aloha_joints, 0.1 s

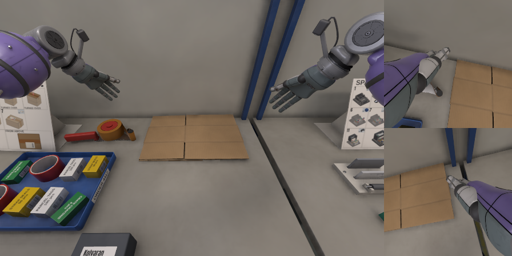R joints 98 52 -48 86 -93 92 -110, 559 -227 268, -23 67 -70, 77 -31 -55, 29, tips 55 104 74, 27 143 97, 4 153 102, -18 145 97. L joints 113 44 -73 50 95 -76 49, 663 287 239, -12 -68 -73, -79 -38 48, 29, tips 55 -104 74, 26 -143 96, 4 -154 102, -18 -145 98. Torso joints 434. Base. Head 2 40. Camera 170 2 506, 77 2 -64, 3 -100 0
[1.978, 0.762, -1.277, 0.878, 1.666, -1.324, 0.857, 0.31, 0.055, -0.104, 0.074, 0.026, -0.143, 0.096, 0.004, -0.154, 0.102, -0.018, -0.145, 0.098, 1.716, 0.913, -0.843, 1.502, -1.624, 1.605, -1.917, 0.30, 0.055, 0.104, 0.074, 0.027, 0.143, 0.097, 0.004, 0.153, 0.102, -0.018, 0.145, 0.097, 0.434, 0.000, 0.000, 0.000, 0.029, 0.698]

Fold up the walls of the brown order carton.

[1.909, 0.824, -1.277, 0.965, 1.798, -1.310, 1.042, 0.30, 0.057, -0.104, 0.074, 0.026, -0.143, 0.096, 0.004, -0.153, 0.102, -0.018, -0.144, 0.098, 1.637, 0.889, -0.821, 1.406, -1.557, 1.539, -1.835, 0.29, 0.055, 0.104, 0.074, 0.027, 0.143, 0.097, 0.004, 0.153, 0.101, -0.018, 0.144, 0.097, 0.434, 0.000, 0.000, 0.000, 0.029, 0.698]
